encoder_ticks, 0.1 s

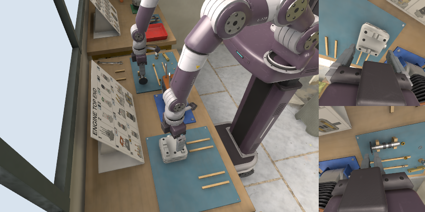R joints 2 64 11 80 0 25 -2, 514 -208 102, 0 0 -100, 1 -100 0, 15. L joints 8 50 29 83 0 18 6, 457 243 105, -1 0 -100, 23 -97 0, 94. Torso joints 822. Base. Camera 587 657 787, -12 -65 -75, -98 21 -2
2075,2773,2170,2961,2044,2334,2020,15,2135,2614,2379,2996,2044,2254,2118,94,822,0,0,2048

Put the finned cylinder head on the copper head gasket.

2075,2774,2170,2961,2043,2335,2020,15,2139,2618,2381,2994,2044,2245,1891,94,822,0,0,2048
